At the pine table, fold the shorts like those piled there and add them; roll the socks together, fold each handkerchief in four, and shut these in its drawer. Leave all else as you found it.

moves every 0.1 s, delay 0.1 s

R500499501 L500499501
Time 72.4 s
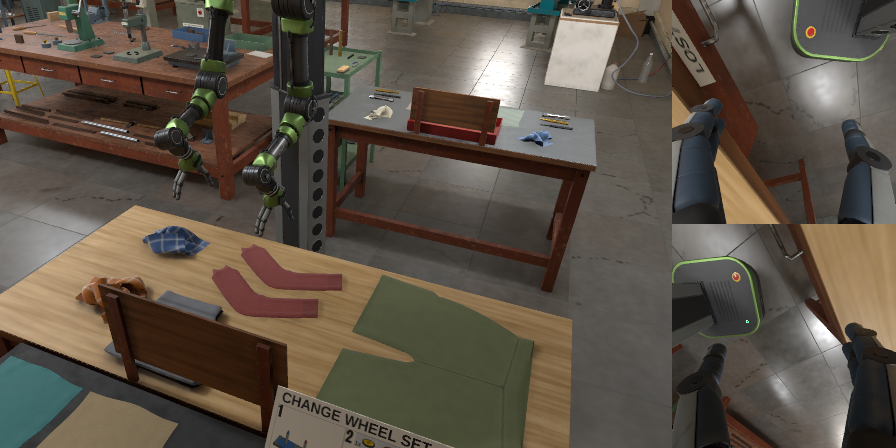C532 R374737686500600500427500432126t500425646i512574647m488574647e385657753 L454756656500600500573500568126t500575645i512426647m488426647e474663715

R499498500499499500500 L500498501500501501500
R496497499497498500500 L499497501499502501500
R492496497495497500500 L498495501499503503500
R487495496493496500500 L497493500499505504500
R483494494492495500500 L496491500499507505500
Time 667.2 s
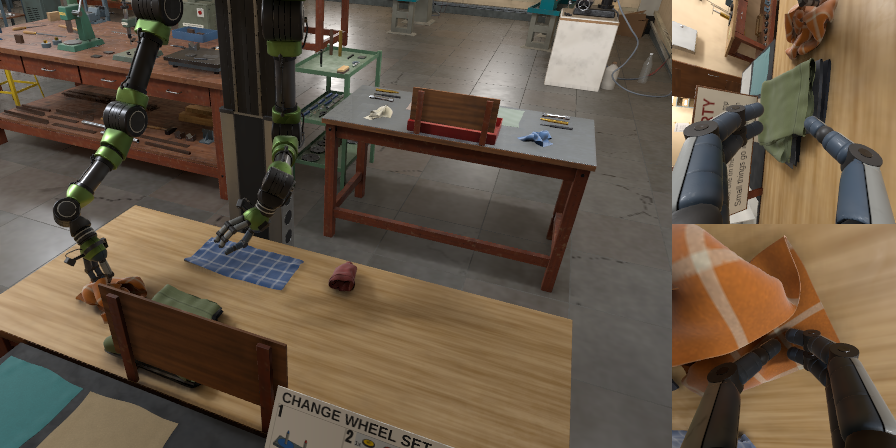C532 R332753564510599494415512552005t500488646i512510646m488510646e341653643 L429712557428547449520584550045t500531645i512470646m488470647e466669663

R487501517
R485501519m500503501
R484501519
R486501517i500503502
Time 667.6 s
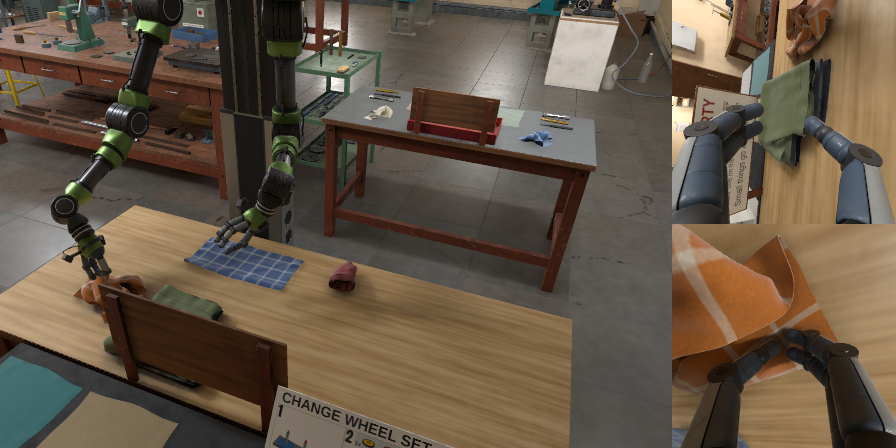C532 R327754569510599494415512552005t500488646i512510646m488510646e340656648 L429712557428547449520584550045t500531645i512470646m488470647e466669663

R489501514m500504502
R494501510i500504502
hold
R499501504i500505502m500504502
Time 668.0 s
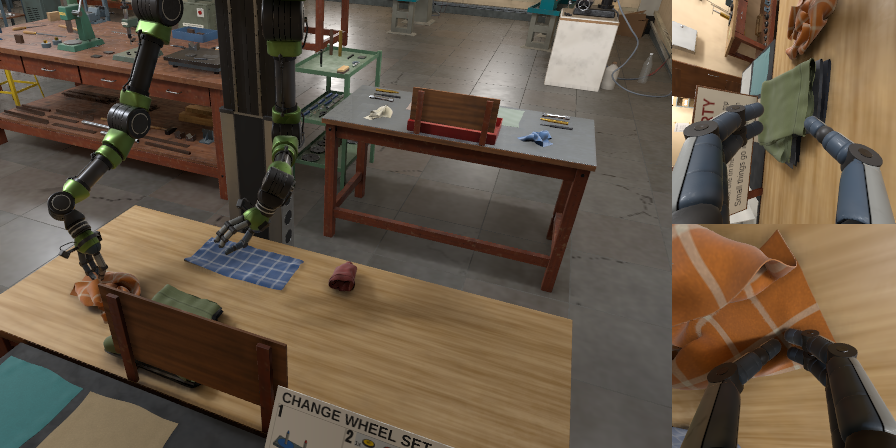C532 R324753572510599494415512552004t500488646i512509646m488510646e340657650 L429712557428547449520584550045t500531645i512470646m488470647e466669663

hold
Ri500505502m500505502
Ri500505502
Ri500506502
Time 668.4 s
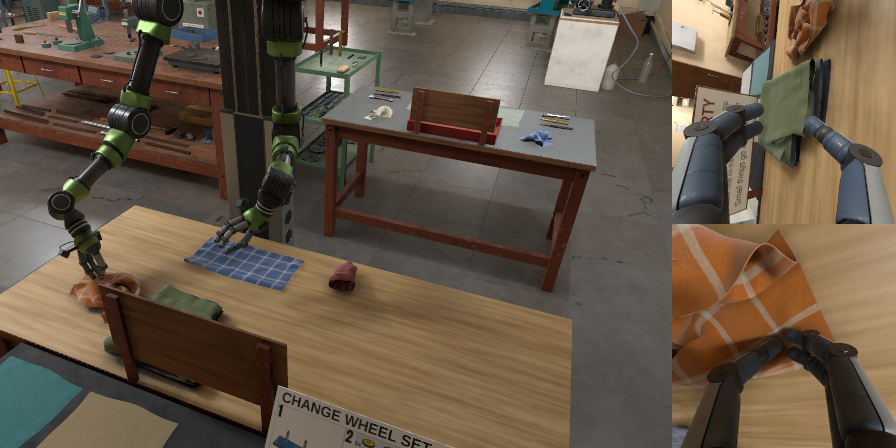C532 R324753573510599494415512552005t500488646i512510647m488510647e340657651 L429712557428547449520584550045t500531645i512470646m488470647e466669663

hold
Rm500505502
R498501505
R496502507i500506501
R493502511
R490502514
R486502518m500505502
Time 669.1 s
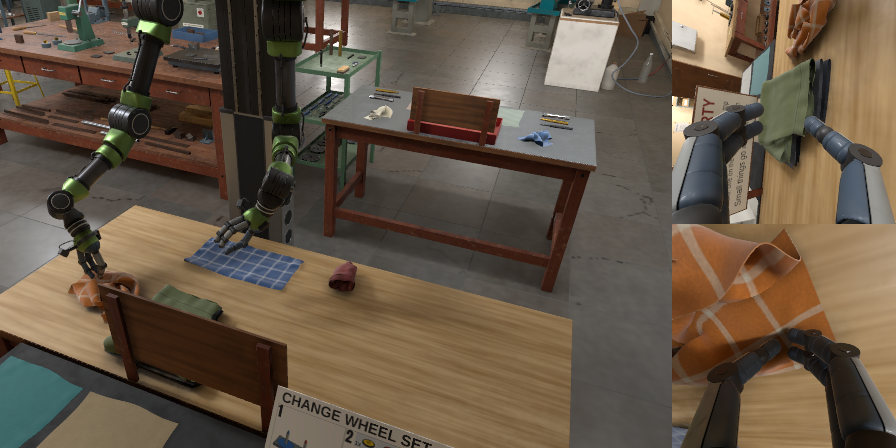C532 R322753574510599494415512552006t500488646i512512646m488511647e339658652 L429712557428547449520584550045t500531645i512470646m488470647e466669663

R483502521
R481502524i500503502
R480502525
R480502526i500502502
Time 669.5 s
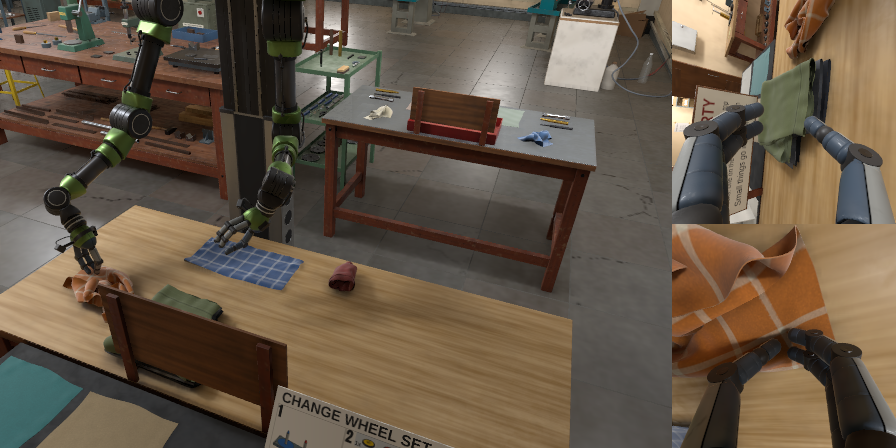C532 R316753581510599493415512552006t500488646i512512646m488510647e339660657 L429712557428547449520584550045t500531645i512470646m488470647e466669663

R480502526m500506502
R480502526
R480502526
R479502526
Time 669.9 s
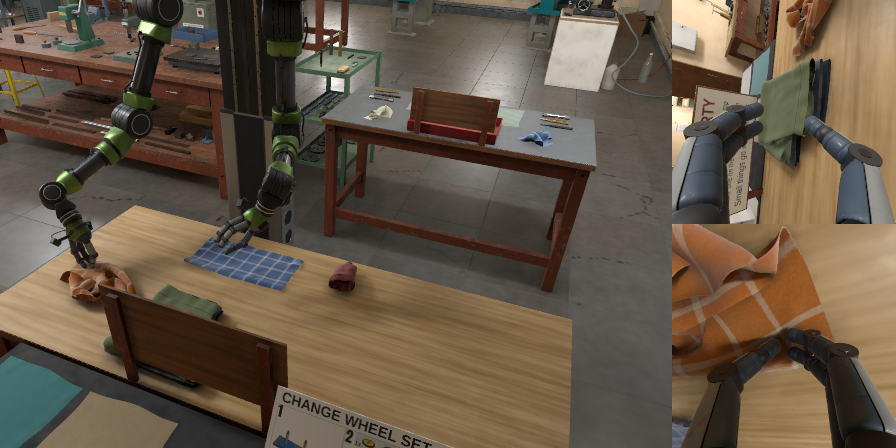C532 R310753589510599493415512552006t500488646i512511647m488511647e338661662 L429712557428547449520584550045t500531645i512470646m488470647e466669663

R479502525
R479502525
R480502526i500504501
R480502526
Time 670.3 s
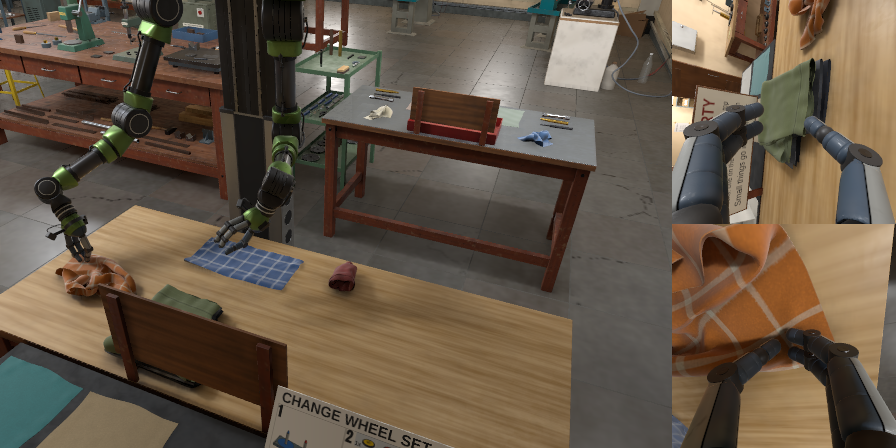C532 R302753597510599493415512552006t500488646i512511647m488511647e336661665 L429712557428547449520584550045t500531645i512470646m488470647e466669663

R480502526
R480502525
R481502524
R483502522
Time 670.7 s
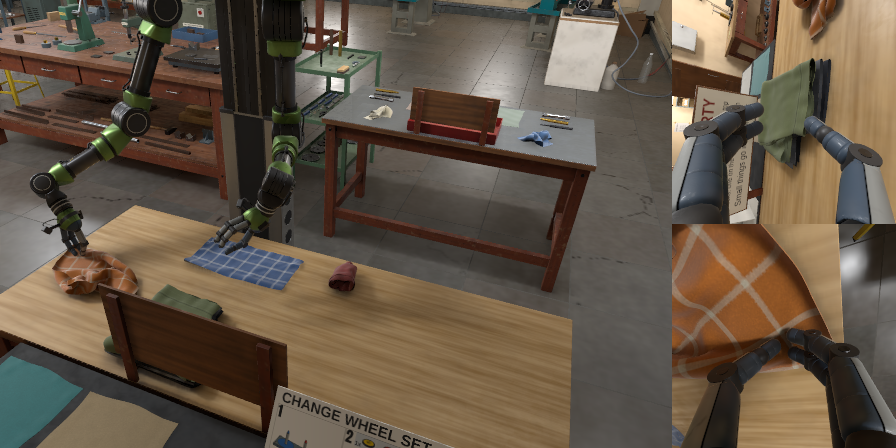C532 R296753605510599493415512552006t500488646i512511647m488511647e334662668 L429712557428547449520584550045t500531645i512470646m488470647e466669663

R486502519
R489502515
R492502512
hold
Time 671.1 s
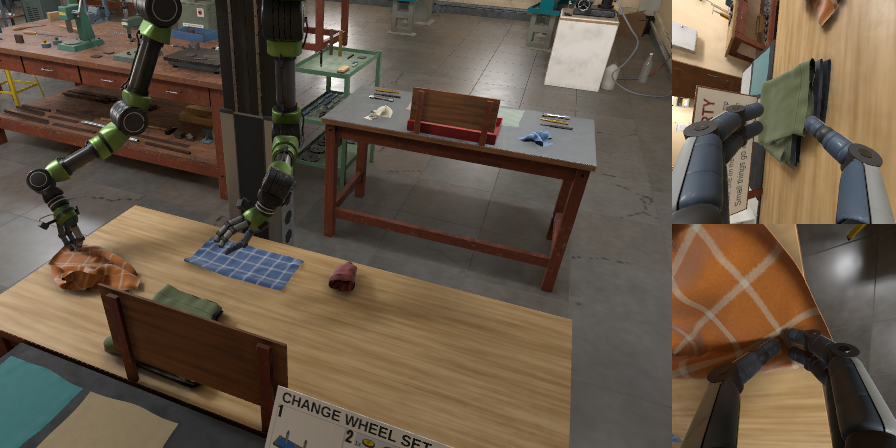C532 R291753610510599493415512552006t500488646i512511647m488511647e332661669 L429712557428547449520584550045t500531645i512470646m488470647e466669663

hold
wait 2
Rm500506502
R501500503
R500497503
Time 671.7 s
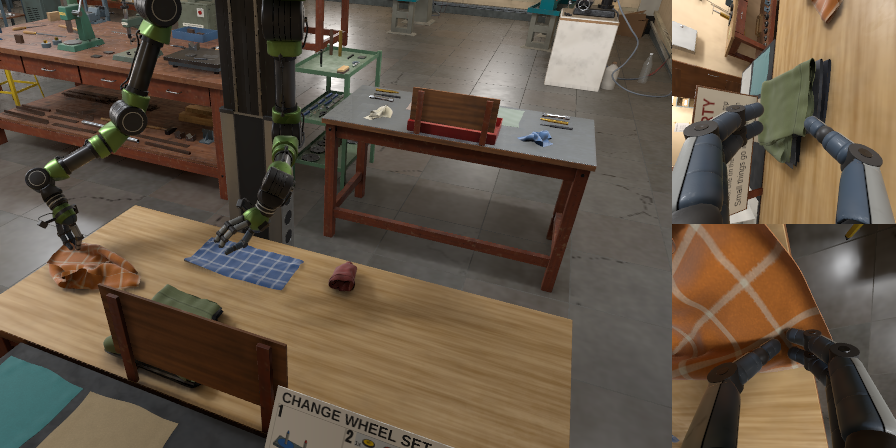C532 R290753611510599494415512552006t500488646i512512647m488511647e332661669 L429712557428547449520584550045t500531645i512470646m488470647e466669663

R500494504
R500489504i500501501
R500485504i500498500m500499500
R499484505499498502500i500497499m500496499
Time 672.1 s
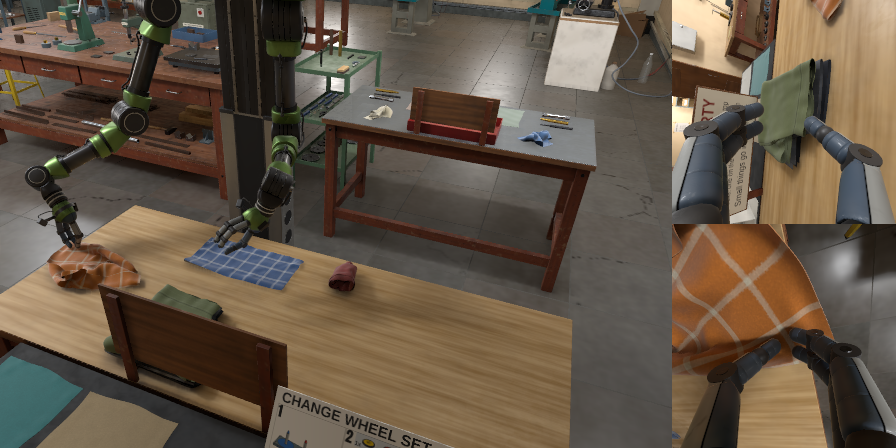C532 R290750612510599494415512552010t500488646i512514648m488516648e334662671 L429712557428547449520584550045t500531645i512470646m488470647e466669663

R499486504498497503500m500495499
Rm500496499
Rm500498499
hold
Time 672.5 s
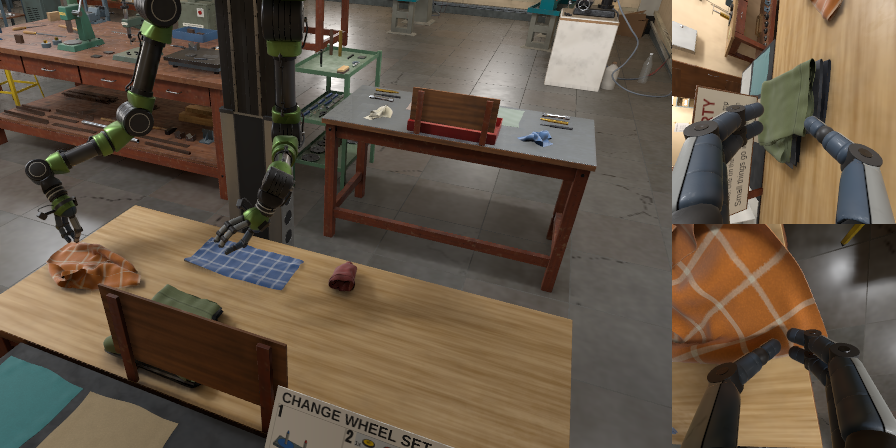C532 R289747613508599492414511549006t500488646i512512647m488511647e336664673 L429712557428547449520584550045t500531645i512470646m488470647e466669663

R500499501
hold
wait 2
R500497503498495503500t500493500i500507500m500507500
R499494506496491507500t500484500i500515500m500516500
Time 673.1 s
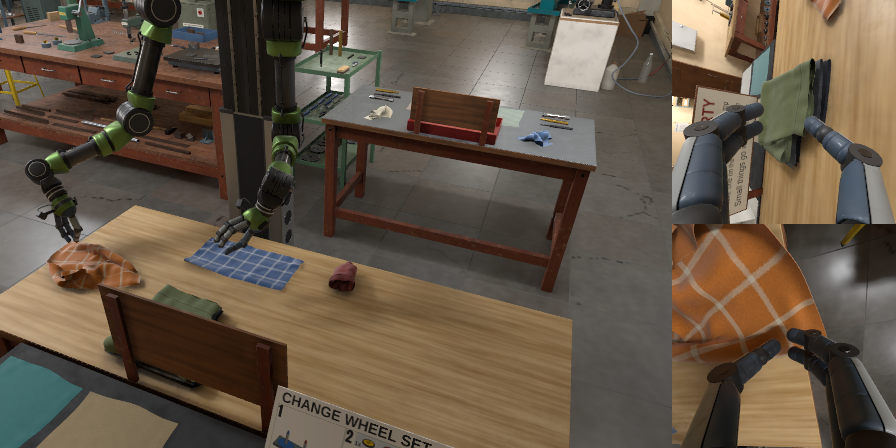C532 R289747613507599492413510548008t500487646i512512647m488512647e336664673 L429712557428547449520584550045t500531645i512470646m488470647e466669663

R498492509495487510500t500482500i500518500m500518500
R497491510494485511500m500514500
R496492510493483511500
R495493510493483512500
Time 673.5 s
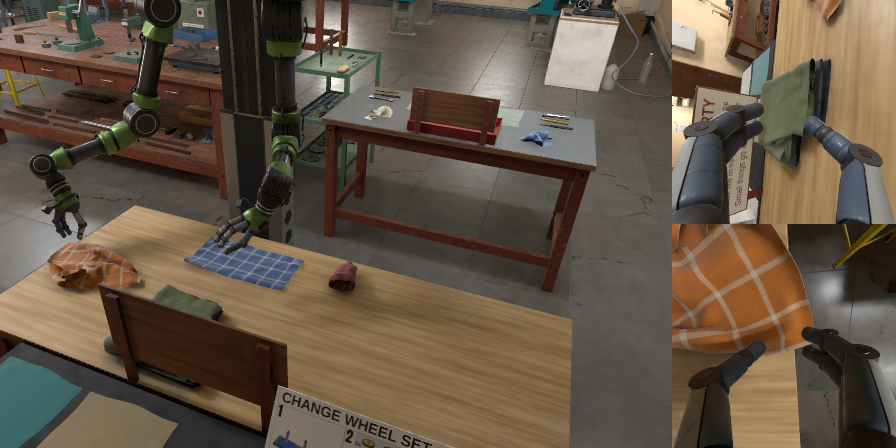C532 R287744616497599485405502532043t500469646i512529647m488529647e341666677 L429712557428547449520584550045t500531645i512470646m488470647e466669663

R495494510493483513500
R495494510493483513500
R496495510493482513500
R496496510493482513500
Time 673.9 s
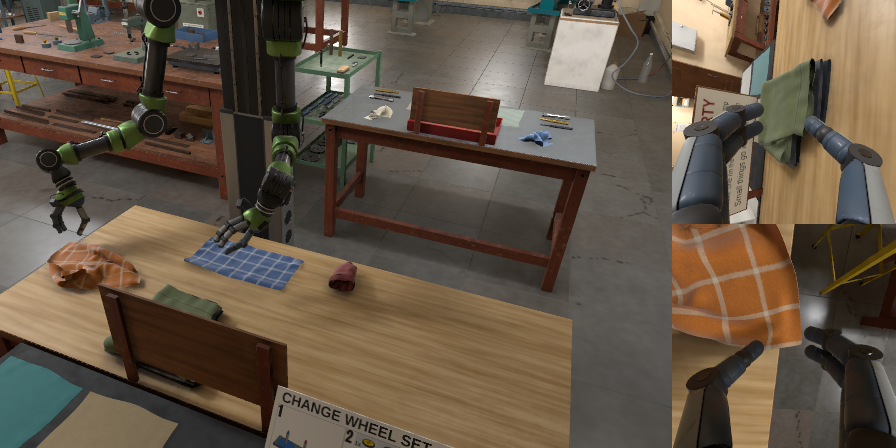C532 R285742619486596475401488512045t500469646i512530647m488530647e347667681 L429712557428547449520584550045t500531645i512470646m488470647e466669663

R496497510493482513500
R496498510492483512500
R495498510492483512500
R496499510493483513500
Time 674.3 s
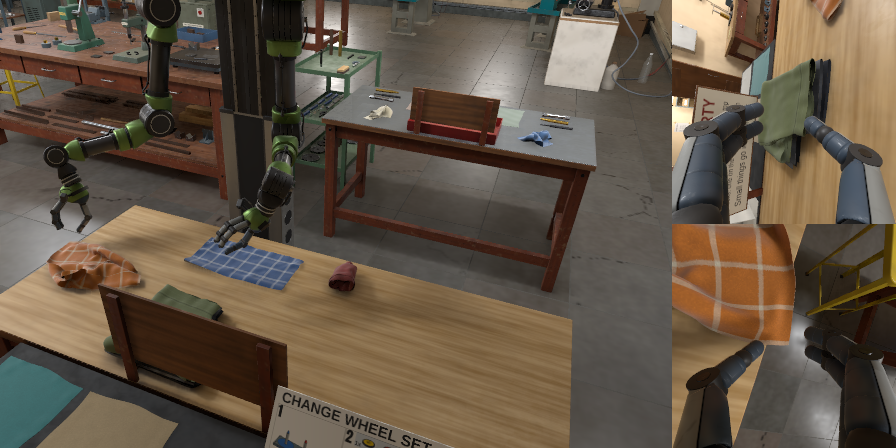C532 R283741622478590463404474493045t500469646i512530647m488531647e351668685 L429712557428547449520584550045t500531645i512470646m488470647e466669663

R496499510493483513500
R497500510493483513500
R497500509492483513500
R498501509493482513500
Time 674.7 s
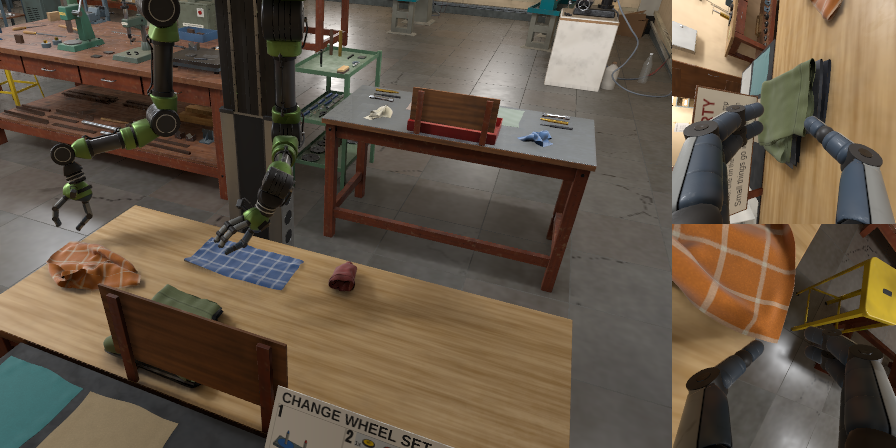C532 R282741625474583450413458476045t500469646i512530647m488531647e356669688 L429712557428547449520584550045t500531645i512470646m488470647e466669663

R498501509493482513500
R498502509493483513500
R498503510493483513500
R498503510492483513500
